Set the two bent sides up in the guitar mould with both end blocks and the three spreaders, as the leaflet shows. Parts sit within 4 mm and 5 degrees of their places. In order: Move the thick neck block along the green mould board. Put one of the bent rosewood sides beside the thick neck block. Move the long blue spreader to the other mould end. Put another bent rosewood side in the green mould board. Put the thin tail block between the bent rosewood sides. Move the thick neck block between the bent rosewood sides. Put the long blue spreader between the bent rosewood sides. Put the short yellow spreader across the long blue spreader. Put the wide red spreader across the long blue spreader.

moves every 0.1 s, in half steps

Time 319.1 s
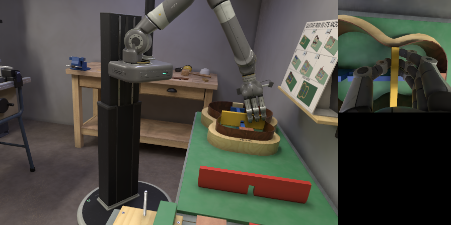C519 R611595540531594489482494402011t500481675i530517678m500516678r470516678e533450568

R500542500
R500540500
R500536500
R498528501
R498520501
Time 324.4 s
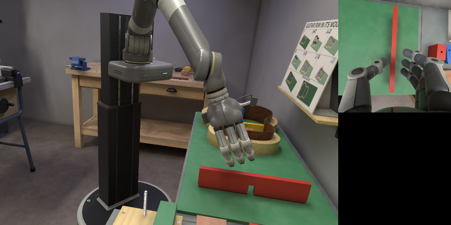C519 R560587425543589486484493402037t500469676i530529678m500530679r470529678e483465497

R497532500
R499546498
R499550498t500505499i500497499m500497499r500497499
R500550500t500500501i500499500m500499500r500499500
R500548500t500500501
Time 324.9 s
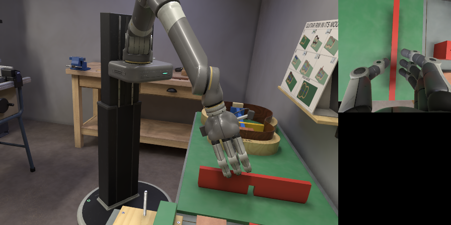C519 R559597425543589487484493402026t500474675i530524678m500524678r470524678e483472493

R500542500t500499500m500501500
R500534500
R498518501
R500504500
hold
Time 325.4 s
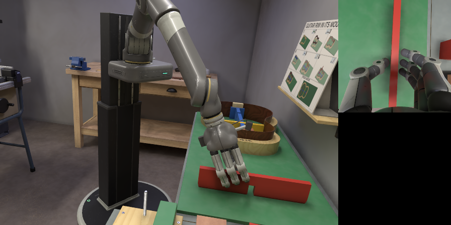C519 R559606425543589486484493402027t500474675i530524678m500524678r470524678e484476490

hold
Rt500503500i500496500m500496500r500495500
Rt500504501i500495500m500495500
Ri500495500m500495500r500494500
Rt500504500i500495500m500495500r500494500
Rt500506500i500495500m500495500r500494500
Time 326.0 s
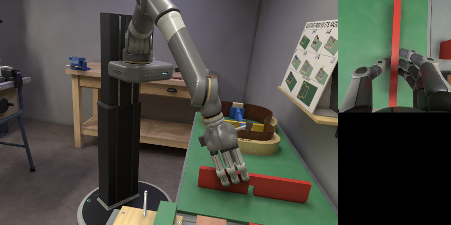C519 R559606425543589486484493402018t500477676i530519678m500519678r470518678e484476490

Rt500506500i500495500m500495500r500494500
Rt500501500i500499500m500498500r500499500
Rt500510496i500494498m500495498r500495498
Rt500519491i500490496m500490496r500490496
Rt500524488i500487494m500488494r500487494
Rt500523489i500488495m500489495
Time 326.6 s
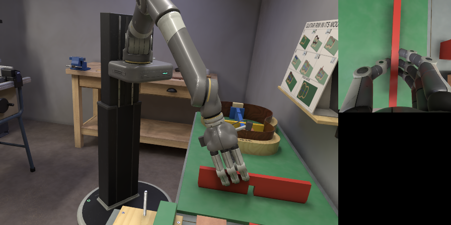C519 R559606425543589486484493402012t500481675i530517678m500516678r470515678e484476490

Rt500524489i500486495m500487495r500486495
Rt500526488i500485494m500486495r500485494
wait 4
R498498501
hold
hold
hold
R500486500
R500470500
R500454500
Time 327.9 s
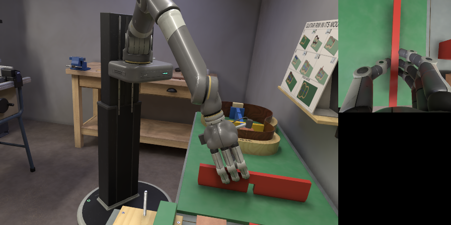C519 R559603425543589486484493402012t500481675i530517678m500516678r470515678e484474491

R498442501
R500434503
R500434500
R500444500
R500460500
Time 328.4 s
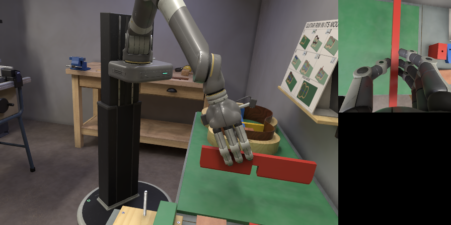C519 R559587425543589486484493402012t500481675i530517678m500516678r470515678e483464497

R500478500
hold
hold
hold
hold
R499474506500500497500
